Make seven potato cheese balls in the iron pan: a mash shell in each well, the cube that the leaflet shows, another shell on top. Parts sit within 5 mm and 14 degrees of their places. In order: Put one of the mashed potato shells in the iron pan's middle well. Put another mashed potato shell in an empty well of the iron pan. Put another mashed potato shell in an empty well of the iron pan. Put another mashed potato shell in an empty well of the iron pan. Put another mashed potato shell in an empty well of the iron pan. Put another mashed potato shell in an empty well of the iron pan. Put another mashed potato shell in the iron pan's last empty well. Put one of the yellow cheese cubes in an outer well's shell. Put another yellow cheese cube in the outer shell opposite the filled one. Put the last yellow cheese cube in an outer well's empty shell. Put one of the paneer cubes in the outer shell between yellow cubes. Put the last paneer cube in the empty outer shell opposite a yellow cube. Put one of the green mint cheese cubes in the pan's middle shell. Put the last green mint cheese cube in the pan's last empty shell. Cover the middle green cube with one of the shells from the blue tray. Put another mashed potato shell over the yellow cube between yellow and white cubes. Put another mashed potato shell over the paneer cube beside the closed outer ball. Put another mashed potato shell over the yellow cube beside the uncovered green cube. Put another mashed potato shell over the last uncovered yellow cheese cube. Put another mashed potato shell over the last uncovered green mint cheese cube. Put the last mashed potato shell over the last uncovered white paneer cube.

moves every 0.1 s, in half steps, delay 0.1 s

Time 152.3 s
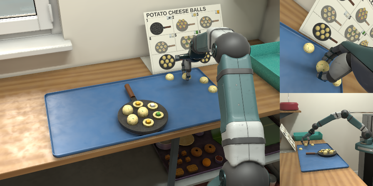C535 R557680548500600500496500600035t515521624i524571625m507571625e565594437

R467458441500494500500
R455472420500492500500
R448482408500490500500
R445488405499488498500
R444488404497486500500
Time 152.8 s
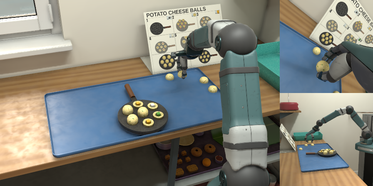C535 R549670533500600501491499600035t515521624i524571625m507571625e563582423

R444490404497486500500
R441494403498486501500
R441498403498486501500
R441502403497484500500
R441506403497484500500
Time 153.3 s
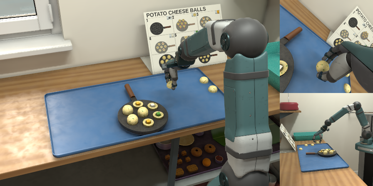C535 R535668507500600501478499598035t515521624i524571625m507571625e561572405

R441510403498482501500
R441510403498480501500
R441512403498480501500
R441512403497478500500
R442514408498478501500
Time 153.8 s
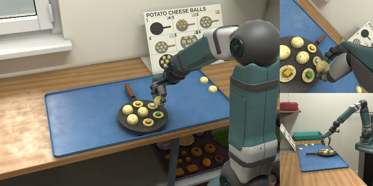C535 R521670482500600501463499593035t515521624i524571625m507571625e562567389

R455528430498484501500
R471540459498490501500
R483538483
R491526492
R496516495
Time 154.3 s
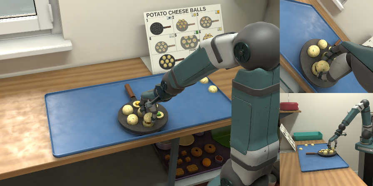C535 R512678468500600501451500587035t515521624i524571625m507571625e561567386

R499510498
hold
hold
hold
Rt501503500i499498500m500498500
Rt500499500i500499500m500499500
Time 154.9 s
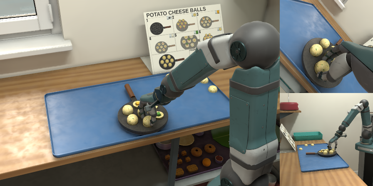C535 R511680467500600500451500587035t515521624i524571625m507571625e560567388

Rt500498500i500502500m500502500
Rt500497500i500504500m500504500
hold
Ri500503500
hold
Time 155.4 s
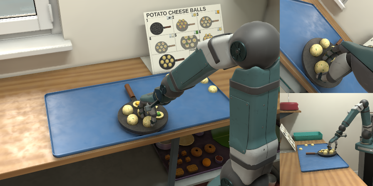C535 R511680467500600500451500587042t515518624i524574625m507574625e560567388

Rm500502500
R498490501
R500468503
R507456521500504500500
R515458550500510500500
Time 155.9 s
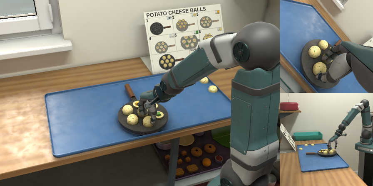C535 R511676468500600500452500587044t515517625i524575625m507576625e561567386

R524472579500514500500
R529484595500516500500i500501500
R533488600500516500500
R536488603500516500500
R537490604502514499500
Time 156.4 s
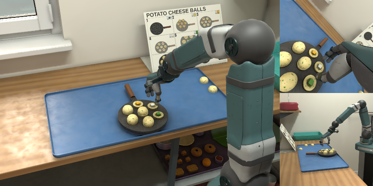C535 R518670489500600499464500593044t515517625i524576625m507576625e560568394

R536492603502514499500
R534494604502512499500
R534496604503512500500
R537502604503512500500
R536506603502510499500
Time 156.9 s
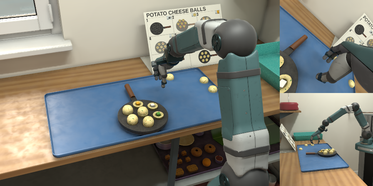C535 R526668516500600499475500597044t515517625i524576625m507576625e557575411

R536510603502510499500
R534512604503510500500
R533512603503510500500
R534510601503508500500
R531518594503506500500
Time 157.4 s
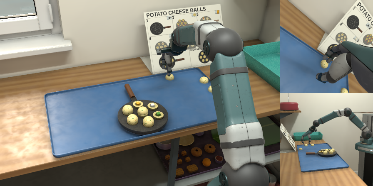C535 R535670543500600499483501599044t515517625i524576625m507576625e557588431

R526532582503506500500
R518546560
R510552531
R504540507
R502520499
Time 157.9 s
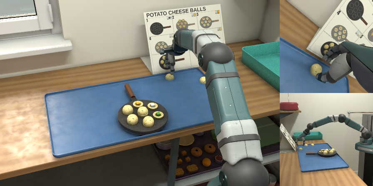C535 R540680559500600500487500599044t515517625i524576625m507576625e558605445

R502506499500500500500
R500500500
hold
R500504500t500497500i500503500m500503500
R500514500
R500520500
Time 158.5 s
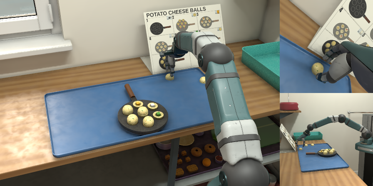C535 R540682559500600500487500599046t515517625i524577625m507577625e558606446

R498518501
R499514498
R499508498
R500504497
R502500490
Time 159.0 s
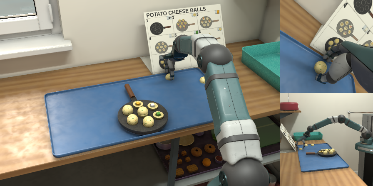C535 R540686559500600500487500599050t515515625i524579625m507579625e558607447

R503500485
R503500482
R502500483
R502500483
R501498486
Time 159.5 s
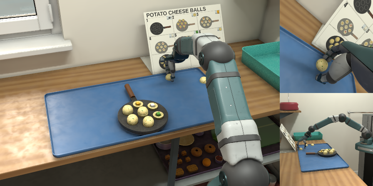C535 R540686555500600500487500599050t515515625i524579625m507579625e559604444

R501500492
hold
hold
hold
R499498508
R499496514
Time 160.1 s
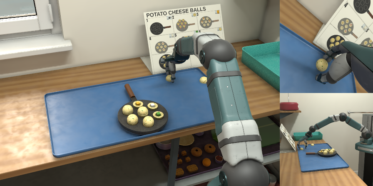C535 R540686553500600500487500599050t515515625i524579625m507579625e559602443

R497500513
R499504508
R499508506
R500514503
R500518500
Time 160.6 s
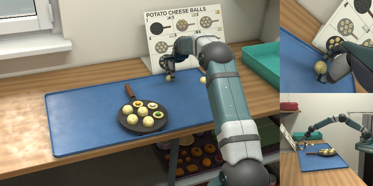C535 R540687556500600500487500599050t515514625i524579625m507579625e558605445

R499518498
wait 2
R500506500
hold
Rt500507500i500494500m500495500
Rt500512500i500488500m500488500
